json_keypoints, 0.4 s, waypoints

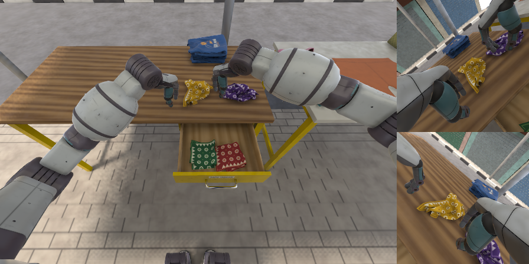R 778 -100 900, -2 0 -100, 96 29 -2, 30, tips 21 33 153, 30 83 154, 6 83 155. L 730 123 889, 0 0 -100, -98 22 0, 30, tips 22 -33 153, 30 -83 155, 5 -84 154. Base. Head 0 56. Camera 197 0 1407, 56 0 -83, 0 -100 0
{"right": {"points": [780.6, -99.5, 1020.3, 754.3, -106.9, 900.8, 801.8, -92.4, 899.8], "thumb": [21.1, 32.9, 153.0], "index": [30.0, 82.8, 154.5], "middle": [5.8, 83.2, 154.6]}, "left": {"points": [729.6, 122.7, 1009.5, 705.7, 128.2, 889.4, 754.4, 117.4, 889.6], "thumb": [21.6, -32.9, 153.2], "index": [29.6, -82.9, 154.5], "middle": [5.5, -83.6, 154.5]}, "base": [0.0, 0.0, 0.000], "head": [0.001, 0.976]}

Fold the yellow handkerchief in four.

{"right": {"points": [803.9, -91.6, 1014.0, 778.4, -96.9, 894.3, 826.6, -86.5, 893.7], "thumb": [21.3, 32.7, 153.0], "index": [30.0, 82.5, 154.5], "middle": [5.8, 83.1, 154.6]}, "left": {"points": [741.2, 122.5, 1001.4, 717.6, 126.4, 881.2, 767.1, 120.8, 881.7], "thumb": [21.6, -33.7, 153.2], "index": [29.6, -82.6, 154.5], "middle": [5.5, -83.9, 154.5]}, "base": [-0.1, 0.0, 0.000], "head": [0.001, 0.975]}
